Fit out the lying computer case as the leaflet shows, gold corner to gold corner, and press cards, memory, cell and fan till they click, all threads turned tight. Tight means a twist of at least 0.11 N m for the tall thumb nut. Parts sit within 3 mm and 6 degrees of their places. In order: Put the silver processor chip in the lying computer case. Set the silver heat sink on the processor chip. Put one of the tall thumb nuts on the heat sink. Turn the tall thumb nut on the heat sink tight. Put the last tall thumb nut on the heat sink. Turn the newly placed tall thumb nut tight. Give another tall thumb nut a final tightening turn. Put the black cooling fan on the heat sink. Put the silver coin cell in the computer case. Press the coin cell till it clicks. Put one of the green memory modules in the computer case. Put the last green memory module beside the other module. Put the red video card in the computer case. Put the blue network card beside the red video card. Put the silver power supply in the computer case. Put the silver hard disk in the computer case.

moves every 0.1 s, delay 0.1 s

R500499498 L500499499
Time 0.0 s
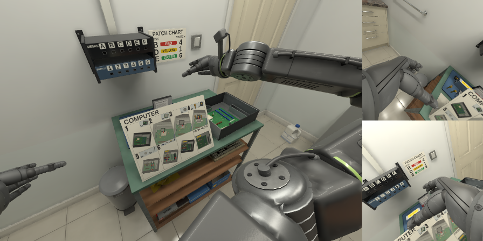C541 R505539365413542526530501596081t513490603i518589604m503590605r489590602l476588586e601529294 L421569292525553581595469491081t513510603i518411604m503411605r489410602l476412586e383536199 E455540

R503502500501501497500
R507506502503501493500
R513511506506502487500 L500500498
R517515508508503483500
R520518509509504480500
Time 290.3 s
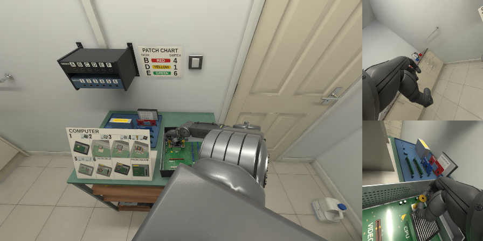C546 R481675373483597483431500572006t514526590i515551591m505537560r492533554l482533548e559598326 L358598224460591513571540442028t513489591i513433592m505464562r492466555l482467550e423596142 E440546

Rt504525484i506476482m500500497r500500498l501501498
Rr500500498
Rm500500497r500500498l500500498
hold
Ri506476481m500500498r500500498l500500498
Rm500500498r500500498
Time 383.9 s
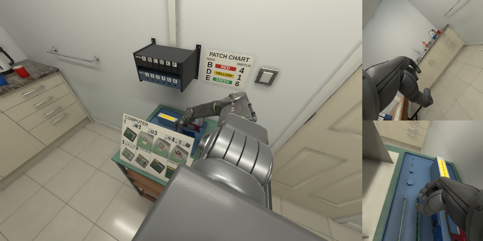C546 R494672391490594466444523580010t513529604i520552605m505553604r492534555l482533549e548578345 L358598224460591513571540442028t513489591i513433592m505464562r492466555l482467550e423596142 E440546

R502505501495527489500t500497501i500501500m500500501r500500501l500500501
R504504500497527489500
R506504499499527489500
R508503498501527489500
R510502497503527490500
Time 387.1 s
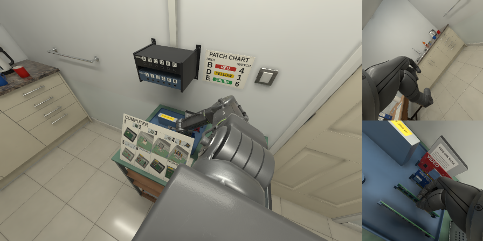C546 R504684389493599485543516589000t513533605i520546605m505545606r492534556l482533550e542583345 L358598224460591514571540442028t513489591i513433592m505464562r492466555l482467550e423596142 E440546

Rt500505498i500499500m500496498
Rt501511496i499498498m499493496r500500498l500500498
Rt501517494i498496497m499491496l501500498
Ri498495498r500500497
Ri499494498m499491495l501500498
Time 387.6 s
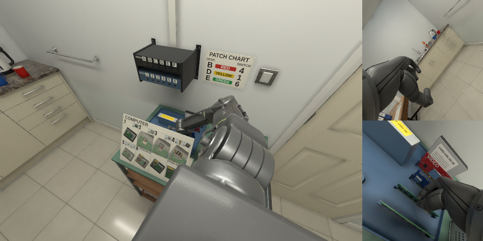C546 R504684389493599485543516589000t513534604i519545605m505544606r492534554l482533549e542583344 L358598224460591513571540442028t513489591i513433592m505464562r492466555l482467550e423596142 E440546

R501500499t502515494r500500498
Rr500500498l500500498
Rr500500498l500500498
hold
R501499499r500500498l500501498
R501497499
R501493499
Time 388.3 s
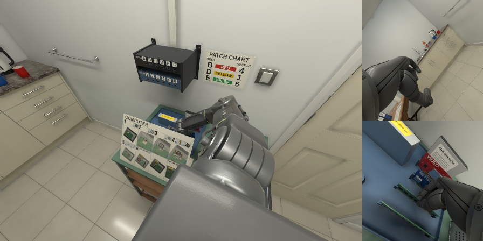C546 R505684389493599485543516589000t513534604i520544605m505544606r492533549l482534544e543583345 L358598224460591514571540442028t513489591i513433592m505464562r492466555l482467550e423596142 E440546

R500488499r500501498l500501499
R500483500
R497477506499498500500
R492473514499494501500
R483469526499488501500
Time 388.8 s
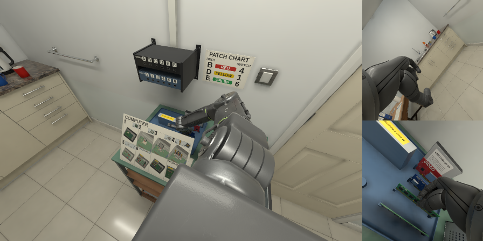C546 R503677391493599484540517590000t513534604i520545605m505544606r492534548l482535543e544578346 L358598224460591514571540442028t513489591i513433592m505464562r492466555l482467550e423596142 E440546

R475467536499483501500r500501499l500500499
R470466540500479501500
R468468538503478502500
R468471531506478502500
R469473525508478502500
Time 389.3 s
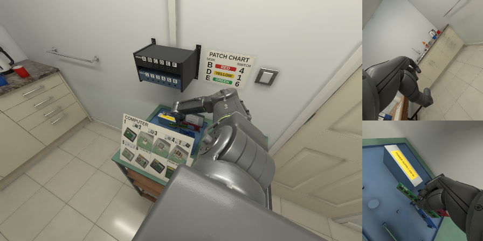C546 R491663406496599484513516598000t513535604i520545605m505544606r492535547l482535542e540577348 L358598224460591513571540442028t513489591i513433592m505464562r492466555l482467550e423596142 E440546

R471475517510479501500
R473478510512480501500
R476481502513483501500
R481485497512487501500
R489490496508492501500
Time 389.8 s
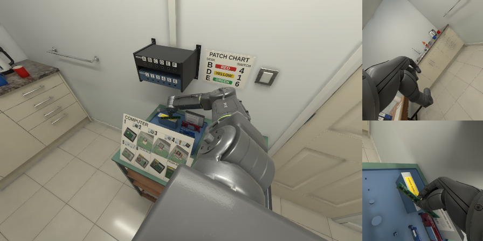C546 R480654411498600500485500599000t513535604i520545605m505544606r492535547l482535542e539575349 L358598224460591513571540442028t513489591i513433592m505464562r492466555l482467550e423596142 E440546

hold
R499498498
hold
hold
B498501499
B490502497
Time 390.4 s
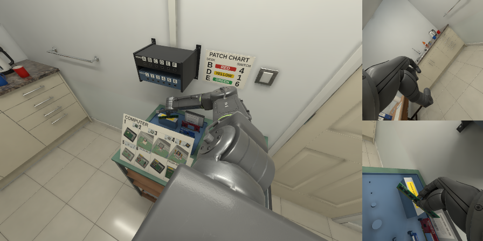C546 R478653411497600503481497598000t513535604i520545605m505544606r492535547l482535542e540575348 L358598224460591513571540442028t513489591i513433592m505464562r492466555l482467550e423596142 E440546

B480505493
B468507489
B458510485
B449512483
Rt501515494i498493497m500492496r499501500 B443515480
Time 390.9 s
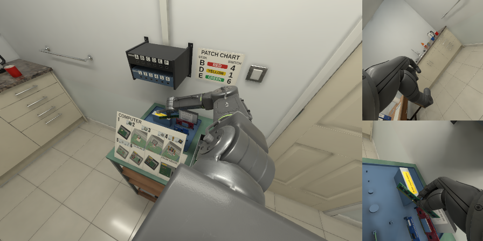C546 R479653410497600503482497598000t513535604i520545605m505544606r492535547l482535542e544574345 L359598223460591513571540442028t513489591i513433592m505464562r492466555l482467550e426595139 E440546

R500499498501500500500 B438516478
B434517477
B432517477
B432517476
B434517477
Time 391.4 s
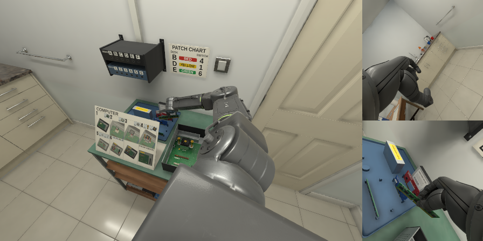C546 R479653411497600504481496598000t513535604i519545605m506544606r491536547l482535542e544575346 L358598224460591513571540442028t513489591i513433592m505464562r492466555l482467550e426596140 E440546

B438516478
B443514480
B451512483
B460510486
B470507489
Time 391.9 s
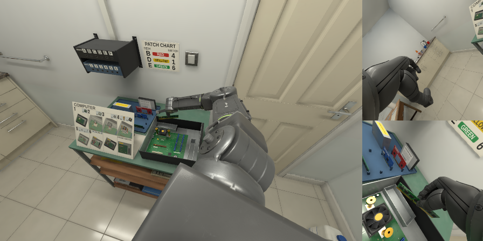C546 R478653412497600504481496598000t513535604i519545605m506544606r491536547l482535542e540575348 L357598224460591514571540442028t513489591i513433592m505464562r492466555l482467550e423596142 E440546

B480505493
B490502497
hold
hold
hold
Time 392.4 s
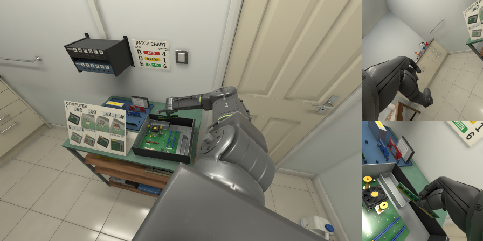C546 R478653411497600504481496598000t513535604i519545605m506544606r491536547l482535542e539575349 L357598224460591514571540442028t513489591i513433592m505464562r492466555l482467550e423596143 E440546

hold
hold
hold
hold
hold
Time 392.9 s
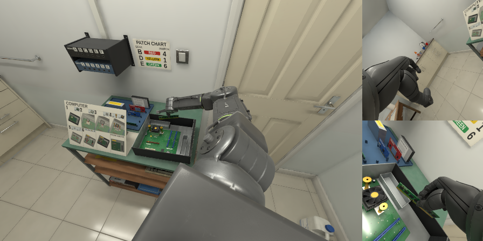C546 R478653411497600504481496598000t513535604i519545605m506544606r491536547l482535542e540575349 L358598224460591514571540442028t513489591i513433592m505464562r492466555l482467550e423596142 E440546

R499501500499496499500
R499501499498491498500
R500503498497485497500
R500504497496481497500
R500506496496478497500
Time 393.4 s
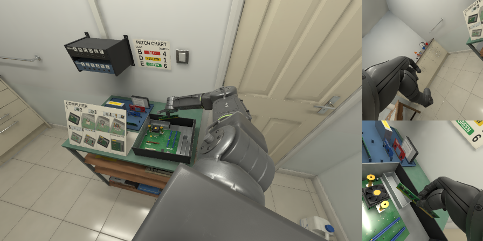C546 R478654411499600501470499595000t513535604i519545605m506544606r491536547l482535542e540575349 L358598224460591514571540442028t513489591i513433592m505464562r492466555l482467550e423596142 E440546

R500507495496477497500
R501508493497477498500
R503509492497477498500
R504509490497477499500
R505509488497477499500
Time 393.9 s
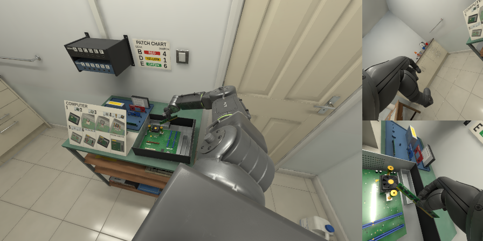C546 R479658408504600496440506580000t513535604i519545605m506544606r491536547l482535542e539575349 L358598224460591513571540442028t513489591i513433592m505464562r492466555l482467550e423596142 E440546

R506511486498477500500
R507511485498476500500
R508512483498476501500
R509513481499476501500
R511514479500476502500
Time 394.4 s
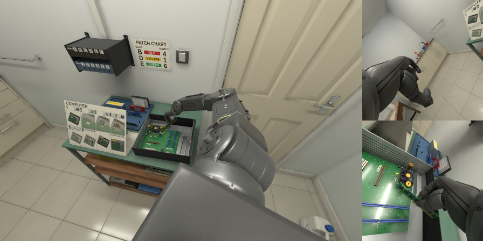C546 R481663402506600494416509554000t513535604i519545605m506544606r491536547l482535542e541578347 L358598224460591513571540442028t513489591i513433592m505464562r492466555l482467550e423596142 E440546

R512516477501477502500
R514517475501477503500
R514518473502478503500
R514518475502481503500
R512516479503485502500
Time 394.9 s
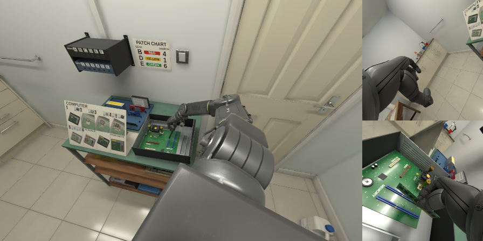C546 R486671393504600497403505523000t513535604i519545605m506544606r491536547l482535542e545583344 L358598224460591514571540442028t513489591i513433592m505464562r492466555l482467550e423596142 E440546

R509511486502491502500
hold
hold
hold
hold
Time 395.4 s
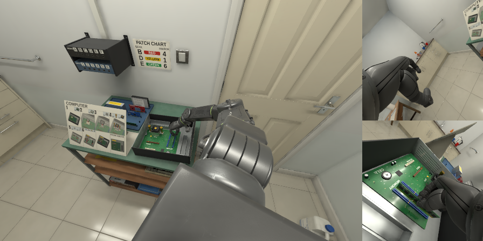C546 R489675388502600499401502513000t513535604i519545605m506544606r491536547l482535542e547585342 L358598224460591513571540442028t513489591i513433592m505464562r492466555l482467550e423596142 E440546

R498505500499500498500
R496511500499500496500
R496513500
R498511499
R500507499
R501505499
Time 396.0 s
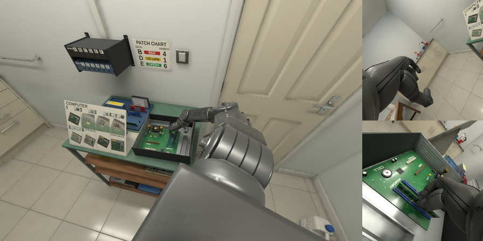C546 R488679389506600498401506513000t513535604i519545605m506544606r491536547l482535542e543589342 L358598224460591513571540442028t513489591i513433592m505464562r492466555l482467550e423596142 E440546

R501503499
R501503500
hold
hold
R501502500
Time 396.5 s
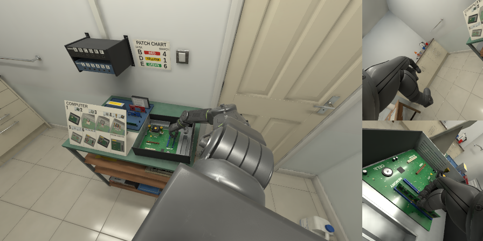C546 R488680389506600498401506513000t513535604i519545605m506544606r491536547l482535542e542590342 L358598224460591514571540442028t513489591i513433592m505464562r492466555l482467550e423596143 E440546

hold
hold
R502502500t502525487i498488494m498487493r500500501l500500501
R503504500t505537475i496481489m498480487
R504506499t506540471i495479488m497478486
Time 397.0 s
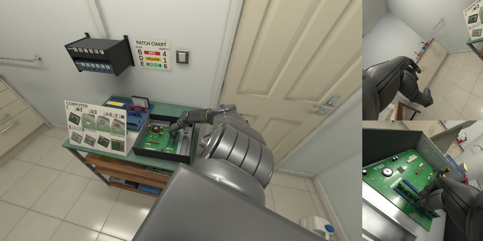C546 R488680389506600499401506513000t513535604i520544605m507544605r491536547l481535543e542590342 L358598224460591514571540442028t513489591i513433592m505464562r492466555l482467550e423596143 E440546

R504507499m496478485
R504509499r500500499
R504511500l501500499
R505514500
R505515500t507540470i495480489m497478485
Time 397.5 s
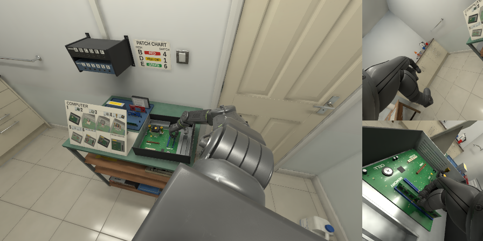C546 R488681390505600499401505513000t513536604i520544605m506544605r491536547l482535543e541591342 L358598224460591514571540442028t513489591i513433592m505464562r492466555l482467550e423596143 E440546

R505516500
R505517499
hold
hold
R504510499
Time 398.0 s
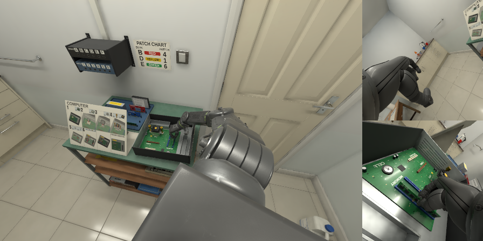C546 R488683390505600499401505513000t513536604i520544604m505543605r491536547l482535542e540593342 L358598225460591514571540442028t513489591i513433592m505464562r492466555l482467550e423596144 E440546

R504506499
R503503499
R503500499
hold
hold
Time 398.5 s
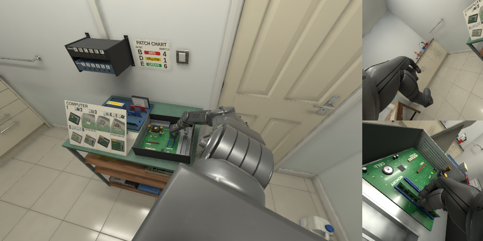C546 R488682389505600498401505513000t513536604i520544605m506544605r491536547l482535542e541591341 L358598224460591514571540442028t513489591i513433592m505464562r492466555l482467550e423596142 E440546

hold
R502500499t506538473i495481489m497479485
R501500499t505532480i496485492m498482488
R500499499t503525487i497489495m498486492r500501499l500501500
R499498499t502520490i498491496m499488493
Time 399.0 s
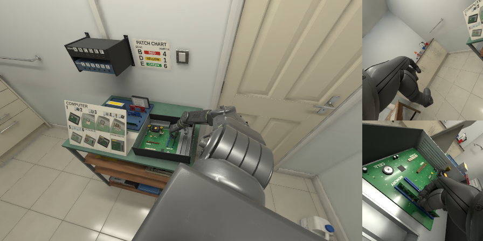C546 R488682389505600498401506513000t513536604i520544605m505544606r491536547l482535542e541591341 L358598224460591514571540442028t513489591i513433592m505464562r492466555l482467550e423596142 E440546

Rt502517493i498493497m499490495
Rt502515494i499494498m500491495
Rt501514495i498495498m501492496
Rt501513495i499496498m499493496
Rt501512495
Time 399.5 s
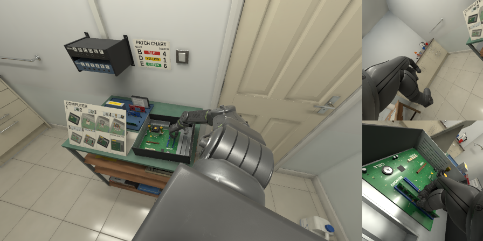C546 R488682389506600498401506513000t513534605i520545605m506544606r491537546l482536542e541591341 L358598224460591513571540442028t513489591i513433592m505464562r492466555l482467550e423596142 E440546

Rt501511496i499497499m498494497
Ri499497499
Rt500506498i500498499m499497498
R501498499t501500500i501500500m501500500e499496503
R500497499t500499500i500501500m501501500
R501495499t500499500i500502500m501501500
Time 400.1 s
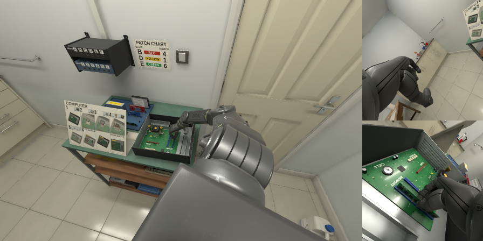C546 R488681389506600498401506513000t513533605i520546605m506545606r491537546l482536542e541590342 L358598224460591513571540442028t513489591i513433592m505464562r492466555l482467550e423596142 E440546

R500493499t500498500i500502500m501502500
R501492499t500498500i500503500m501503500
R500487503501502501500t500494499i500507500m500508499r500498503l500499503
R499480509502505504500i500505500m499507499r500499503l500499502
R497470516502509508500t500496500m499504500r500498505l500499503
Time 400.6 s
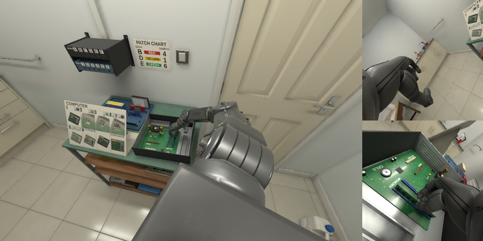C546 R487677390504600499401504515012t513528604i520552605m506552605r491535549l481535544e543586343 L358598224460591513571540442028t513489591i513433592m505464562r492466555l482467550e423596142 E440546

R497461524503513511500m499501500r500499503l501498505
R496458527503515512500r500498503
R497460526503514511500r500499503
R498470519502511508500
R499483510501506505500r500500502l500500501
